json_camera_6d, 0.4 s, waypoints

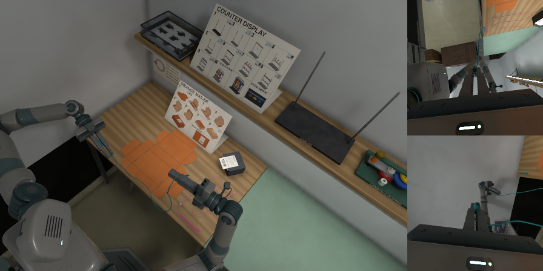R -117 144 1015, -83 -51 22, -22 66 71, 4. L -429 84 1223, 61 79 1, 70 -55 46, 11. Base. Camera 2308, 11 -56 -82
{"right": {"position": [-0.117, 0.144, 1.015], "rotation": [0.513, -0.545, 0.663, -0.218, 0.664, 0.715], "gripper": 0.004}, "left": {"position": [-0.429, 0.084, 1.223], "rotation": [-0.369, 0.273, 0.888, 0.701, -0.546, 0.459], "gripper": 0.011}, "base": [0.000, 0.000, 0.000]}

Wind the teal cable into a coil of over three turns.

{"right": {"position": [-0.106, 0.079, 0.939], "rotation": [0.519, -0.546, 0.657, -0.230, 0.652, 0.723], "gripper": 0.000}, "left": {"position": [-0.412, 0.145, 1.330], "rotation": [-0.381, 0.254, 0.889, 0.705, -0.543, 0.457], "gripper": 0.000}, "base": [0.001, 0.000, 0.000]}
